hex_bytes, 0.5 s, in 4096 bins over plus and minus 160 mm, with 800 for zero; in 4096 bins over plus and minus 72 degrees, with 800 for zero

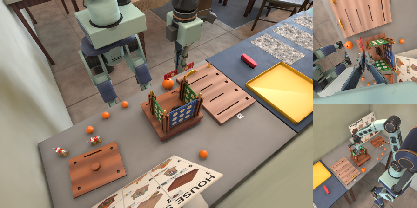R 68 426 464, 0 100 0, 50 0 -87, 3. Base. Camera 629, -3 81 58, 100 4 0

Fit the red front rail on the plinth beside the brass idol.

56A8D186C8097FB813FFF800800800
